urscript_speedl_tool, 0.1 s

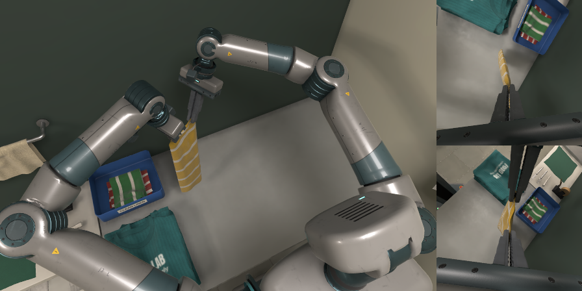R -112 645 615, -28 94 -17, -83 -15 54, 5. L -166 645 531, 6 94 34, -83 -15 54, 4. Base. Camera 1119, -3 79 61, 100 4 0

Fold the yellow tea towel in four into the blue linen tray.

speedl(in_tool([-0.021, 0.030, -0.018, -0.22, -0.09, 0.41]), a=5) # right
rq_move(255) # right
speedl(in_tool([-0.023, 0.078, 0.008, 0.07, -0.12, 0.51]), a=5) # left
rq_move(255) # left
set_base([0.000, 0.000, 0.00])
